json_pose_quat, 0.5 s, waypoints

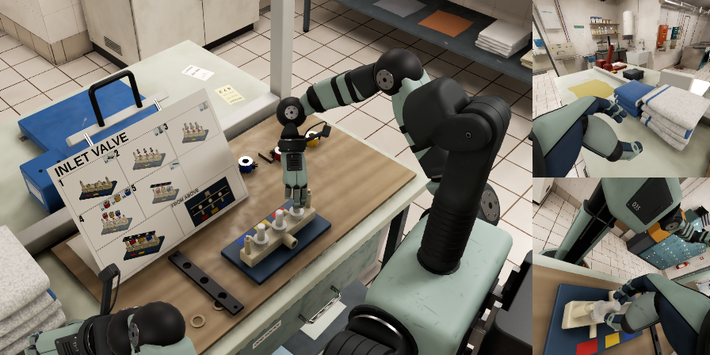R 428 -159 115, 1 1 -100, -64 77 0, 24, tips 12 21 104, 20 57 105, 5 58 105, -8 33 55. L 481 440 268, 63 -31 -71, -45 -89 0, 44, tips 13 -11 104, 19 -67 105, 5 -68 105, -8 -33 56. Camera -71 648 1060, 43 -59 -68, -81 -59 0
{"right": {"position": [0.428, -0.159, 0.115], "rotation": [0.007, -0.339, 0.941, 0.000], "gripper": 0.024, "thumb": [0.012, 0.021, 0.104], "index": [0.020, 0.057, 0.105], "middle": [0.005, 0.058, 0.105], "ring": [-0.008, 0.033, 0.055]}, "left": {"position": [0.481, 0.440, 0.268], "rotation": [0.087, 0.901, -0.214, 0.368], "gripper": 0.044, "thumb": [0.013, -0.011, 0.104], "index": [0.019, -0.067, 0.105], "middle": [0.005, -0.068, 0.105], "ring": [-0.008, -0.033, 0.056]}}

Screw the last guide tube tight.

{"right": {"position": [0.428, -0.158, 0.115], "rotation": [0.005, -0.708, 0.706, -0.001], "gripper": 0.014, "thumb": [0.013, 0.027, 0.105], "index": [0.020, 0.052, 0.105], "middle": [0.005, 0.054, 0.105]}, "left": {"thumb": [0.013, -0.010, 0.104]}}
